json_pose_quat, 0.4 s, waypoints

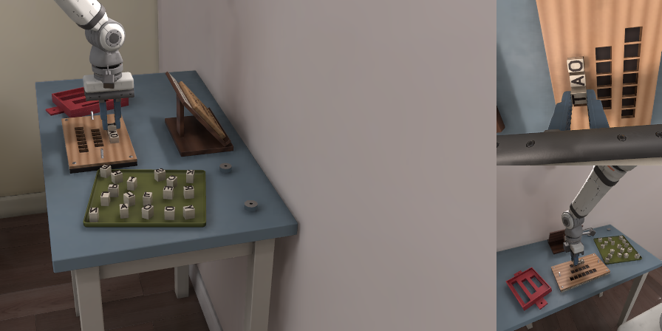R 499 190 907, 0 0 -100, -100 -1 0, 19. Base. Camera 368 -1226 1596, 28 82 -49, 95 -30 5
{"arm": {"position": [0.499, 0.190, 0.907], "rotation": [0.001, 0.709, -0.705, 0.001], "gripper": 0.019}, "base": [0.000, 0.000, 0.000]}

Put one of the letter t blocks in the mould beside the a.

{"arm": {"position": [0.500, 0.190, 0.900], "gripper": 0.009}}
